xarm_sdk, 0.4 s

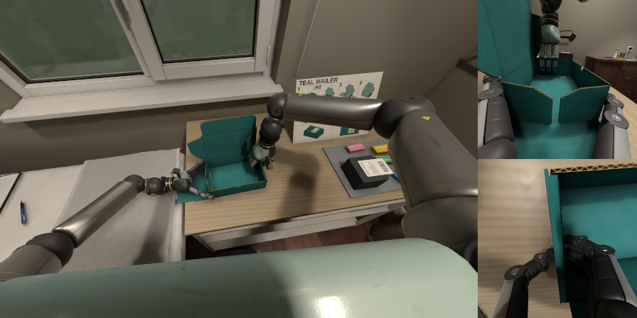R 521 -132 38, -2 9 -100, -11 99 9, 11, tips 0 -11 143, 23 17 146, 0 18 146, -23 18 146. L 473 83 44, 7 -100 3, -100 -7 -1, 126, tips 0 83 141, 23 -93 137, 0 -91 138, -23 -88 139. Base. Head -5 55. Camera 126 -6 672, 57 -5 -82, -9 -100 0
right.set_servo_cartesian([520.6, -131.9, 38.1, 174.7, -0.6, -173.8])
right.set_gripper_position(77)
right.move_thumb(0.0, -11.4, 142.7)
right.move_index(23.0, 17.4, 145.6)
right.move_middle(0.0, 17.7, 145.8)
right.move_ring(-23.0, 17.9, 145.6)
left.set_servo_cartesian([472.6, 82.9, 43.6, -19.0, -88.0, 112.9])
left.set_gripper_position(850)
left.move_thumb(0.0, 83.1, 140.9)
left.move_index(23.0, -92.7, 137.4)
left.move_middle(0.0, -90.6, 137.8)
left.move_ring(-23.0, -87.6, 138.7)
base.move(0.0, 0.0, 0.0)
head.move(-5.0, 55.1)

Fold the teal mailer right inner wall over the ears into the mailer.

right.set_servo_cartesian([521.0, -131.0, 41.0, 174.7, -0.8, -173.8])
right.set_gripper_position(1)
right.move_thumb(0.0, 5.8, 135.1)
right.move_index(23.0, 9.0, 143.5)
right.move_middle(0.0, 9.8, 143.7)
right.move_ring(-23.0, 9.5, 143.5)
left.set_servo_cartesian([471.0, 82.3, 39.5, -7.0, -86.4, 100.6])
left.move_thumb(0.0, 79.6, 142.3)
left.move_index(23.0, -89.9, 140.0)
left.move_middle(0.0, -90.6, 138.5)
left.move_ring(-23.0, -82.1, 141.0)
base.move(0.0, 0.1, 0.0)
head.move(-4.9, 55.0)
